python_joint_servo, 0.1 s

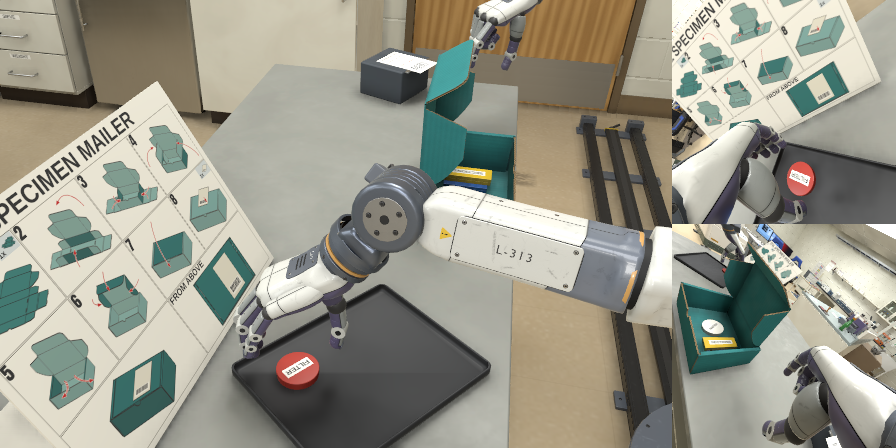R joints 70 62 -61 92 97 -54 -20, 621 -290 935, 15 14 -98, 72 67 21, 45, tips 15 6 124, 15 88 125, 7 43 74, -10 40 66, -21 39 59. L joints 74 39 -66 49 59 -57 21, 762 407 843, 0 0 -100, -98 -19 0, 76, tips 15 -2 124, 21 -92 125, 4 -92 125, -13 -92 122, -28 -93 107. Torso joints 597. Base. Camera 568 912 1374, 23 -79 -57, -96 -28 0
right.servo_j([1.219, 1.091, -1.069, 1.602, 1.687, -0.945, -0.356])
right.gripper.move(0.045)
right.move_thumb(0.015, 0.006, 0.124)
right.move_index(0.015, 0.088, 0.125)
right.move_middle(0.007, 0.043, 0.074)
right.move_ring(-0.010, 0.040, 0.066)
right.move_little(-0.021, 0.039, 0.059)
left.servo_j([1.294, 0.682, -1.147, 0.861, 1.030, -1.003, 0.375])
left.gripper.move(0.076)
left.move_thumb(0.015, -0.002, 0.124)
left.move_index(0.021, -0.092, 0.125)
left.move_middle(0.004, -0.092, 0.125)
left.move_ring(-0.013, -0.092, 0.122)
left.move_little(-0.028, -0.093, 0.107)
torso.move(0.597)
base.move(0.000, 0.000, 0.000)

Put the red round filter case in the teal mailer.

right.servo_j([1.219, 1.090, -1.068, 1.601, 1.687, -0.945, -0.357])
right.move_thumb(0.015, 0.005, 0.124)
right.move_index(0.015, 0.089, 0.125)
right.move_little(-0.021, 0.039, 0.060)
left.servo_j([1.279, 0.673, -1.147, 0.845, 1.026, -0.982, 0.372])
left.gripper.move(0.071)
left.move_thumb(0.015, -0.005, 0.125)
left.move_index(0.021, -0.090, 0.125)
left.move_middle(0.004, -0.090, 0.125)
left.move_ring(-0.013, -0.090, 0.122)
left.move_little(-0.027, -0.090, 0.108)
